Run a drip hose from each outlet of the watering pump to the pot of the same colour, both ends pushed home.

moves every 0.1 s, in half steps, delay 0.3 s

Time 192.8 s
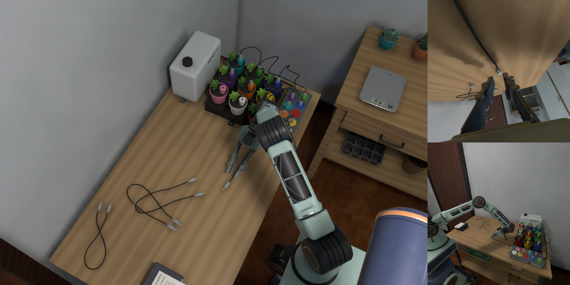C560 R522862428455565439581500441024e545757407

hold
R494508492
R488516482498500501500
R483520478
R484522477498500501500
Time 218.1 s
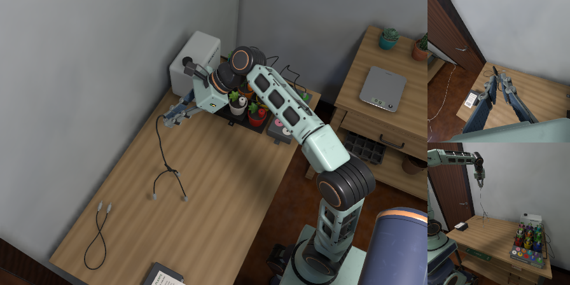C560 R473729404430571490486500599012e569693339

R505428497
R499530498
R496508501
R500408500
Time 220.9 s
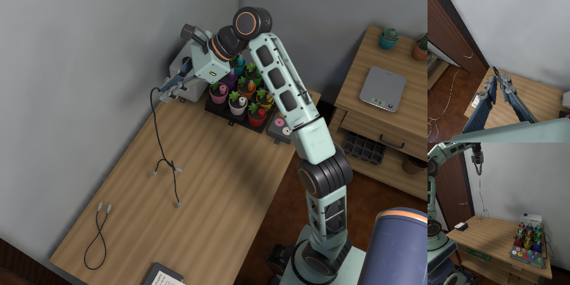C560 R472701404430570489486501599012e560696347

R505540504
R508564504
R510580508
R514584514
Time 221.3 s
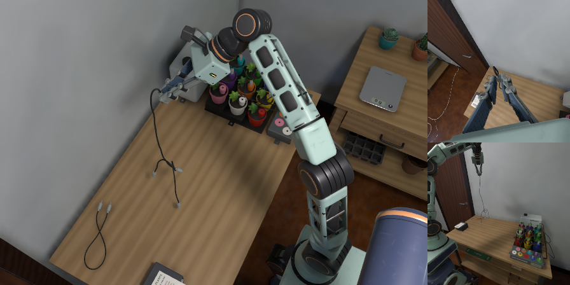C560 R473703405430570489486501599012e561696346

R519584518
R526580524
R529580529
R532576534
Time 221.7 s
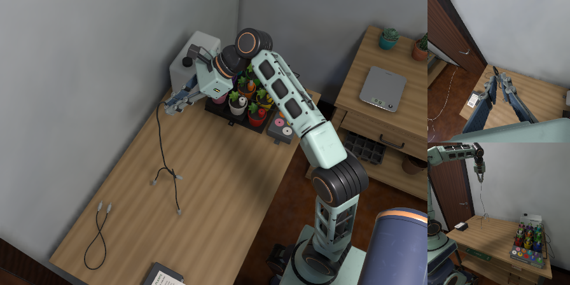C560 R475720407429570489485501599012e567694341

R537574538
R541568540
R542568541
R541568543
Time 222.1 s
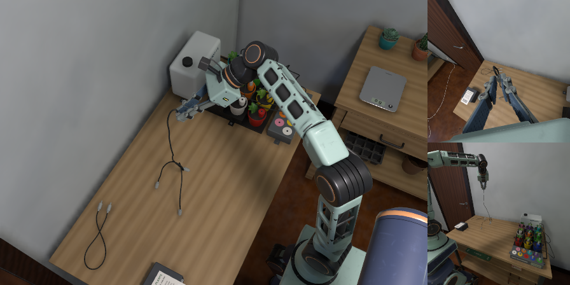C560 R481737413429570489485501599012e568694341

R542570544
R541566543
R542566541
R542566541
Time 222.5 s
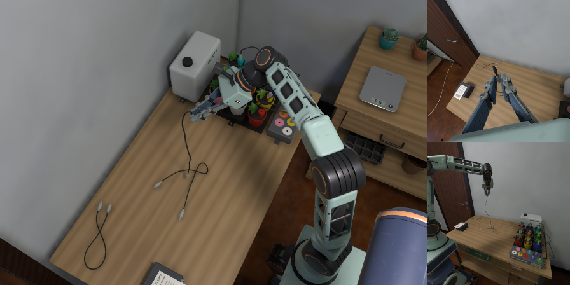C560 R490752422429570489485501599012e567695345

R542566541
R536556536
R529546529e481514529
R522534522501500497500
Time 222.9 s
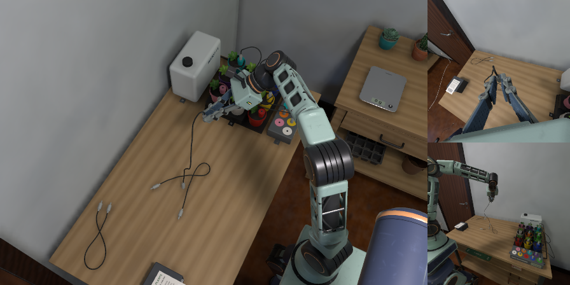C560 R500767431429570489486501599012e563697353

R514526514
R508512509
hold
R500500500
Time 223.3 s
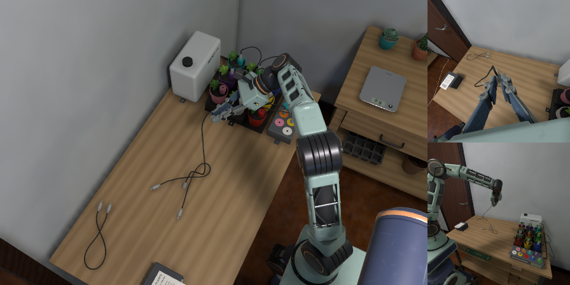C560 R506776437430570489485501599012e560701360

hold
hold
hold
hold
